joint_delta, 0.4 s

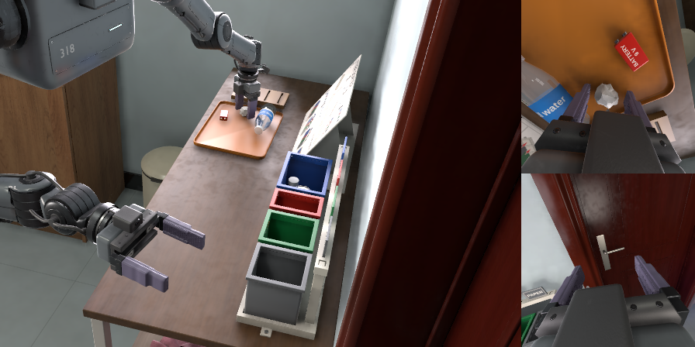R joints -33 19 -12 135 21 -12 6, 438 -246 1168, 100 0 -4, 0 -100 0, 94. L joints 6 39 97 25 23 -61 126, 39 787 803, 0 0 -100, -88 47 0, 63. Torso joints 601. Base. Camera 775 -765 1797, -31 74 -59, 89 44 9

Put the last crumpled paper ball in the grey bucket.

L500500500500500500500468 B500500500
